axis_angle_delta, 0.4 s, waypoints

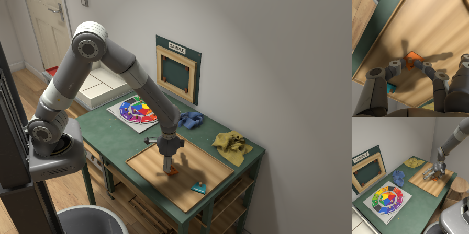R 499 -118 50, 1 2 -100, 45 89 2, 19, tips 0 -23 176, 30 122 159, 0 19 177, -30 124 158. Camera 187 -997 1009, 29 75 -60, 94 -35 2

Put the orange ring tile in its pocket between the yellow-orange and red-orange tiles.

position: 0.1 0.0 -1.2; rotation: -0.24 -0.86 0.46 0.1; gripper: 1.4; thumb: 0.0 0.4 -0.1; index: 0.0 0.0 0.0; middle: 0.0 -0.5 -0.1; ring: 0.0 -0.2 0.2
